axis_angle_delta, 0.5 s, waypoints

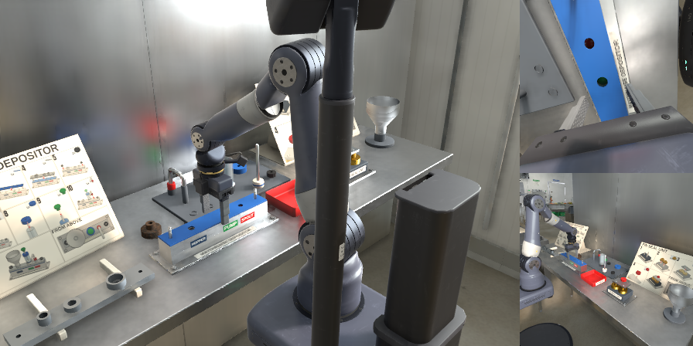R 413 52 975, 0 -1 -100, -100 0 0, 71. Base. Camera -495 692 1647, 67 -59 -45, -67 -74 -2

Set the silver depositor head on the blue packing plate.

position: -0.7 6.4 2.7; rotation: -0.21 -0.20 0.96 0.5; gripper: 7.6
base: 0.0 0.0 0.0
